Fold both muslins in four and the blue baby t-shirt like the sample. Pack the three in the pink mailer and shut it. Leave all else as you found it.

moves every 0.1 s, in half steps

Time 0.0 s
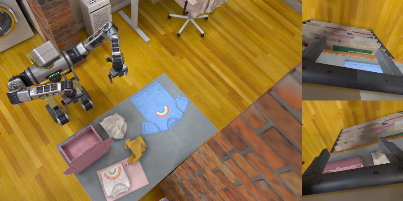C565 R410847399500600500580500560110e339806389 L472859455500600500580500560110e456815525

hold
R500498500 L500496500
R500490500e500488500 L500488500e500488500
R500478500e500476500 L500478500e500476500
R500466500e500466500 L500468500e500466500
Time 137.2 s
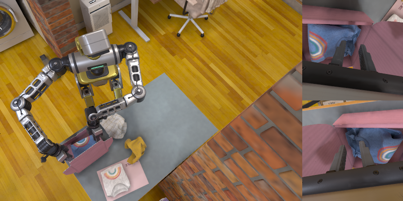C565 R413859315545588487441541569030e344816378 L446859344505588453560460431030e507812403

R463466508 L502466540508498501500e514472502
R488488504 Le504494501
hold
hold
R504522530511500506500 L478520503505502509497
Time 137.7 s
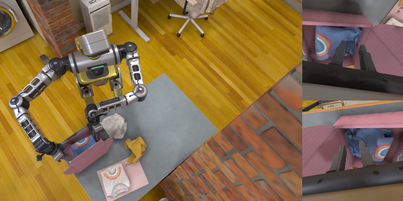C565 R410856316543589488440539570030e341813379 L446856347505590456560462430029e508809403

R507542560522498513496 L456540506513502520500
R508550568526498514500 L451548507518502524500
R507548560526498512496 L458546506518502524497
R505544546526498512500 L468544505516502524500
R503542534526498512500 L476542504515500522500
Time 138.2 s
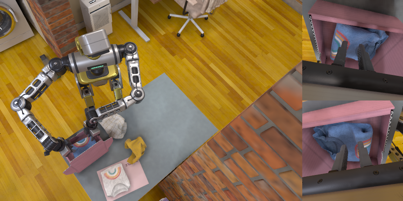C565 R412869332532594511436513575024e344816378 L435869349484594471565487425024e505819404

R504542524518500510500 L486542502511500517500
R502540514509500507500e511508494 L490540501507500509500
R499538508505500505500e509506495 L494538501505500505500
R501536506505500505500 L494536501505500505500
R501534504505500505500 L496536501505500505500
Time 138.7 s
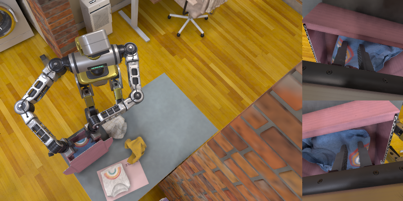C565 R412879335526595519435502576024e347819376 L433879349477595477565498424024e504827405

R500532502505500503500 L498532500505500503500
R498520502 L500518500
L500508500
hold
hold
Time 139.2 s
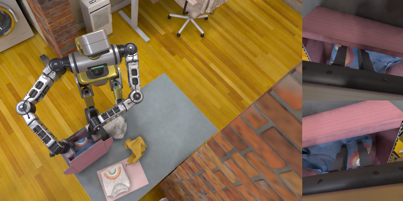C565 R412883335525595521435501576024e349821376 L433883349476595479565500424024e503829406

R493502505 L487500510
R484502513 L475500520e491496497
R482500513 L473502522
R485500510 L478500515
R491500505502500502500 L485502510
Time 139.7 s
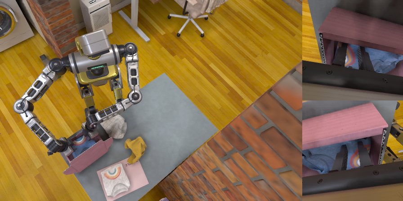C565 R408883338525595521435501576024e345820378 L427883353476595478565499424024e501829405

R492498501500500500503 L493498505500500500503
R497486496 L500486502500500500503
R501472492495500497500 L506472497497500496500
R506458487495500495500 L511458492495500497500
R508452483495500495503 L516450487493500495503
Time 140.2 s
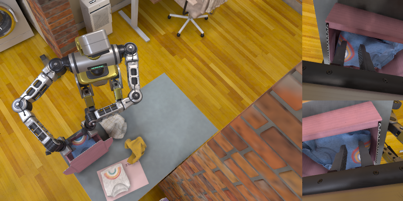C565 R408876336527594518435504576030e344819378 L428876353478595476565496424028e502826405

R514454474493500495500 L527454478493500493500
R521460465491500493500 L536460470491500493500
R531464451491500491500 L544466459491500493500
R536470446491500491500e537488476 L548470453491502491500
R525482464 L533482467
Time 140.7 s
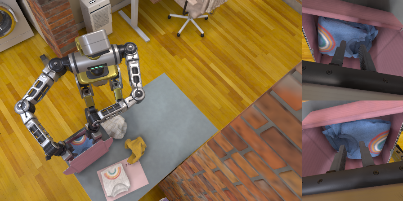C565 R415866324534594511436514575030e350816374 L439866343484594469564486425030e505819404

R508494487498500498503 L513494490498500498503
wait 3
L500500500
hold
hold
R506526501502500502500 L500524484502500502497
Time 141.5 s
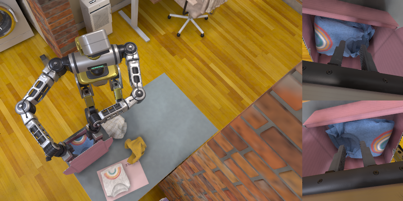C565 R416866324534593511436515575033e351815374 L440866343484594468564485425033e506819404

R512548500505500503497 L500548472505500503500
R512554500505500505500 L500556474505500503500
R508546501503500504500 L501548482505500503500
R504540501503500504500 L501538492503500504500
R502534500 L499532496e496510503
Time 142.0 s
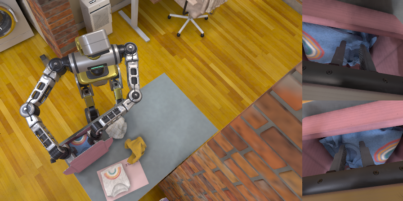C565 R418878324530594514435510576030e356820372 L440878337481594472564490424030e501825404

R502528500502500502500 L500528500502500502500
R498524500 L500522500
L500514500
R500504500
hold
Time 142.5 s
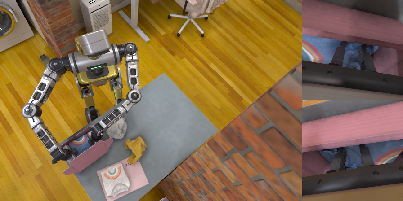C565 R418883324530594515435508576030e357822372 L440883337480594473564492424030e500826404

hold
hold
R498500502500500500493 L498502502500500500493
R496500503500500500490 L497502505500500500490
R497502505500500500494 L497502505500500500494
R497502505500500500490 L497500505500500500490
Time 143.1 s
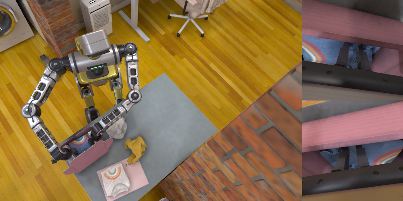C565 R418883325530594515435508576017e356822372 L439883338480594473565492424017e500827405

R495500505500500500494 L497500505
R495500505500500500497 L494500503500500500497
R497502505500500500497 L495500505
R497502505500500500495 L495500505500500500495
R497500505 L497502505
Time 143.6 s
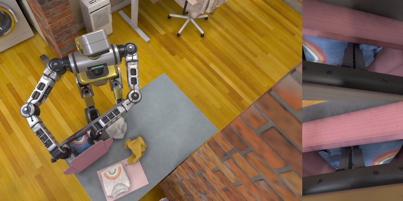C565 R417883326530594515435509576006e355822373 L438883339480594473565492424002e500827405

R496500503 L497502505
R496500503 L498500502
hold
hold
hold
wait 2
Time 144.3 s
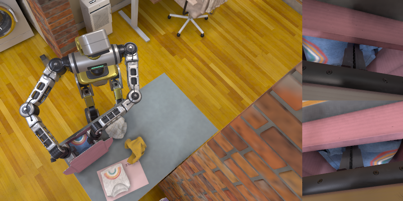C565 R416883327530594515435508576003e354822374 L438883340480594473565492424002e500827405

R503486495495500497500 L502484498495500497500
R507470493491500491500 L503470495491500491500
R508468489488500490500 L509470491488500490500
R512478486488500490500 L510480486486500490500
R517490479484500486500 L514490484484500486500
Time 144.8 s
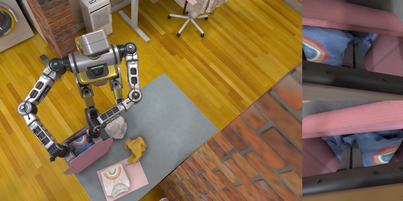C565 R418877324537593506436520574002e351821375 L440877337488592464563479425002e501823404

R521498477481500483500 L517498481481500483500
R524500470479500483500e493504505 L521500475481500483500
R526500468482500485500 L522500472482500485500
R517500479488500490500 L517500481488498490500
R507500493
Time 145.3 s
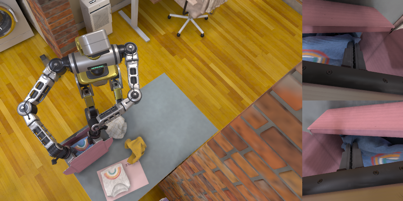C565 R424877317549587494440539570002e350823376 L444877332499587451560461430002e501822403

hold
hold
R496512503 L495512507
R493522505 L492522513
R492522503 L494522513e502506502
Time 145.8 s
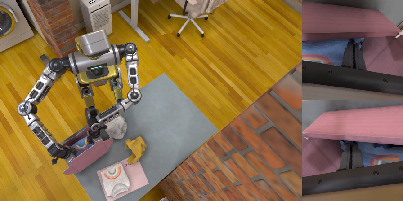C565 R423880318549587494440539570002e350824376 L443880334500587451560461430002e501823404

R496516501498500500510 L497516509498500500510e504500501
R500510498498500498507 L502508502498500498507
R502504498497500496505 L504504497497500496512
R505502493495500497500 L507502493497500496500
R507502491495500497509 L509502491495500497509
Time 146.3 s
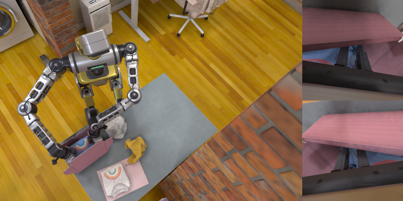C565 R423881317551586491441542569026e349825377 L444881333501586449559458431026e501823404

R509502491495500497500 L509502491495500497500
R505502491 L507502495497500496500
R503492491497500496500 L507492495497500496500
R503478493495500497500 L506478497495500497500
R501464496495500497500 L504464499495500497500
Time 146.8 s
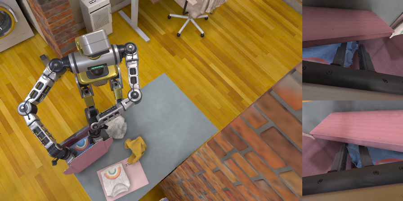C565 R424878315553584488442546567026e349825377 L446878332504584446558454433027e502822404

R497454496495500497500 L502454502497500496500
R492452499501502504500 L505452507504498499500
R486454500504504512503 L506454515510498501500
R481454505504504514500 L508456529514498502500
R471454508504502514500 L510454541517496504503
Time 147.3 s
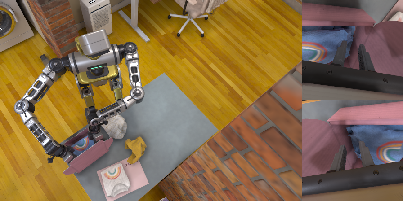C565 R421865316547588488441541569029e347819376 L447865337504588452559459430028e505816403

R461452512506502515500 L512452551517496504500
R456450517506504515500e481466507 L515452560514496502500e531470505
R448450518504504514500e475468512 L518450570514496502500
R446452520504502514500e476472514 L517450572514496502500
R466470513503502510500 L511470547510498501500
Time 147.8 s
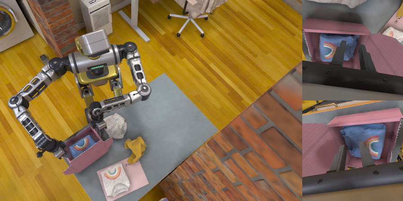C565 R408852320535593490438531572029e342811379 L452852354504593464562469428030e514808405

R488490504
L500502500
hold
hold
hold
R516526487499502510500 L488524475512498496500
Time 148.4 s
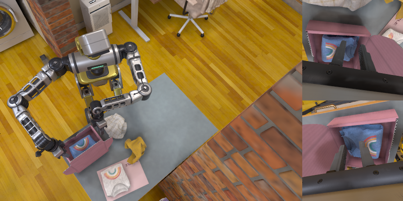C565 R407852320534594491438530573029e342810379 L452852355504594465562470428030e514808405

R529550477497504521497 L479548453523494493497
R529562477496504525500 L480560450527494490500
R522558483495506523500 L488558463525494490500
R514556488496504517500 L497558480515496494500
R509558491499502508500 L502560490508498497500
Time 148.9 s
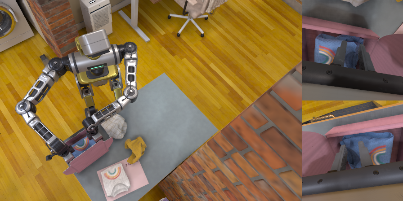C565 R414867315515598487436519575026e353814372 L448866345512598486564481425027e494813401

R503558493501500506500 L505558493504500499500
R501554496501500504500 L503554495502500502500
R502548498 L504550497
R500542498 L500544498500500500500
R500538500e504508499 L498538500
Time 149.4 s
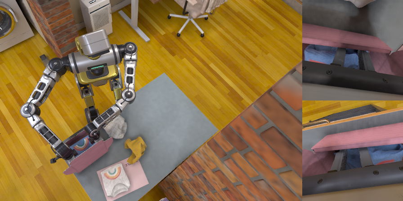C565 R414881314512599488436517575026e357819372 L449881344512599488564483425027e491820402

R498532500 L500532500
R500518500 L502518502
hold
R500504500 L502504500
hold
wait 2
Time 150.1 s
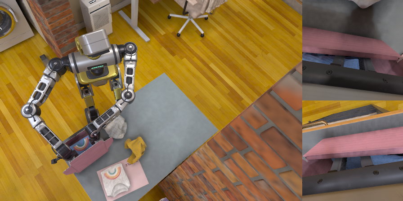C565 R414885314512598488436517575026e357820372 L449885344512599488564483425026e491822403

R505504503504498497500 L495504493495502505500
R509504507507498493500 L488504488490504512500
R511502508509498491500 L486502488488504516500
R509502509508498489500 L488502490486502516500e533506503
R507502505508498489500 L491502493486502516500e539504506
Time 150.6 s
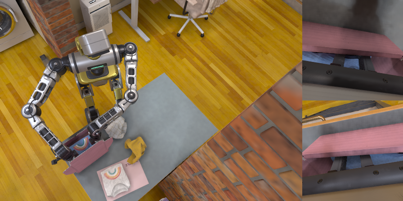C565 R416885315519598493436517575026e357821372 L446885342502598479564483425026e496824403

R503498504509498491500 L495498497486504514500
R500488502505498493500 L500488500
R498474498 L502474502
R493458497498500498500 L503458504500500498500
R494450499 L505450507499498496500
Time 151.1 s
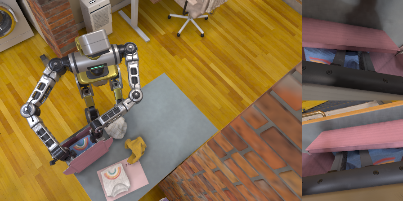C565 R415880316524597497436518575026e356820372 L446880342496596473564482425027e503822404

R494446503496500499500 L506448513499498494500
R496448511496500499500 L507450517501500492500
R492446517494502501500 L507450523503500491500
R491444524494502501500 L508448527503498493500
R489440532494500501500 L511446535501498494500e518464499
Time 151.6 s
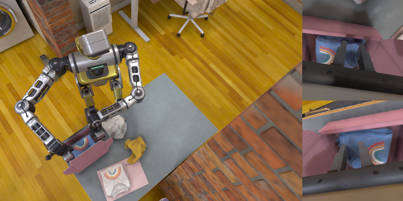C565 R414865319524597492437522574026e349815375 L448866347502597474563479426027e506815403

R487438538496500501500e466470517 L510446541501498492500
R488436544496500501500 L513444545501498492500
R489438546496500501500 L512446543503498493500
R492462529 L508466527
R497488509 L501488510502500498500
